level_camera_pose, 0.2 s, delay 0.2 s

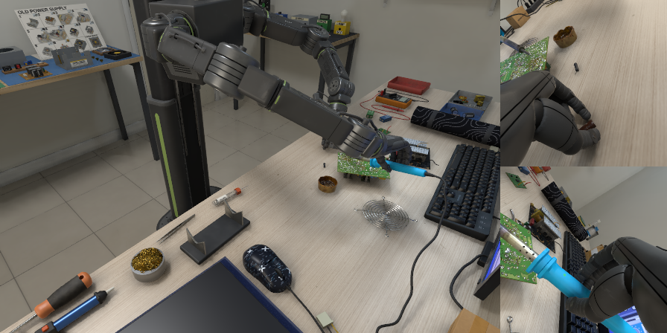R 363 437 635, 47 88 2, 69 -39 61, 16, tips 13 23 104, 18 51 106, 4 51 106, -10 50 102, -23 47 92. L 258 541 909, -23 97 1, 2 -1 100, 6, tips 13 -26 104, 13 -53 105, 6 -36 63, -9 -34 56, -18 -33 50. Base. Camera 553, 0 57 82, 100 1 0
R591609409547588502569461561016t500500500i500500500m500500500r500500500l500500500 L564635477477597501502499600006t500500500i500500500m500500500r500500500l500500500 B500500500

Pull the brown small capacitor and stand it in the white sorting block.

R591609409547588502569461561001t500515496i499492498m500497499r500498499 L564635477508600500502499600007
